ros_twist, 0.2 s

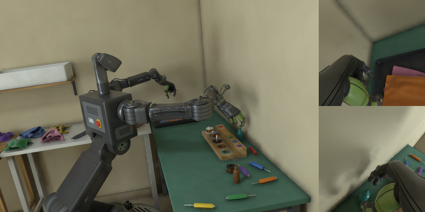R 535 -469 105, 34 -8 -94, -20 -98 1, 43, tips 15 18 125, 24 75 125, 6 76 125, -10 40 66, -22 39 59. L 675 189 148, 3 -4 -100, -99 16 -4, 25, tips 15 -19 124, 15 -75 125, 6 -43 74, -10 -40 66, -21 -39 60. Base. Camera -655 -1244 663, 62 73 -29, 74 -67 -12

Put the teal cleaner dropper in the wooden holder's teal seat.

right_twist: {linear: {x: 0.004, y: -0.013, z: -0.055}, angular: {x: 0.00, y: 0.00, z: 0.00}}
right_gripper: {position: 0.033}
right_thumb: {thumb_x: 0.003, thumb_y: 0.024, thumb_z: -0.005}
right_index: {index_x: 0.000, index_y: -0.010, index_z: -0.002}
right_middle: {middle_x: 0.002, middle_y: -0.010, middle_z: -0.002}
right_ring: {ring_x: 0.000, ring_y: 0.000, ring_z: 0.000}
right_little: {little_x: 0.000, little_y: 0.000, little_z: 0.000}
left_twist: {linear: {x: 0.000, y: 0.000, z: 0.000}, angular: {x: 0.00, y: 0.00, z: 0.00}}
left_gripper: {position: 0.025}
left_thumb: {thumb_x: 0.000, thumb_y: 0.000, thumb_z: 0.000}
left_index: {index_x: 0.000, index_y: 0.000, index_z: 0.000}
left_middle: {middle_x: 0.000, middle_y: 0.000, middle_z: 0.000}
left_ring: {ring_x: 0.000, ring_y: 0.000, ring_z: 0.000}
left_little: {little_x: 0.000, little_y: 0.000, little_z: 0.000}
cmd_vel: {linear: {x: 0.000, y: 0.000}, angular: {z: 0.00}}
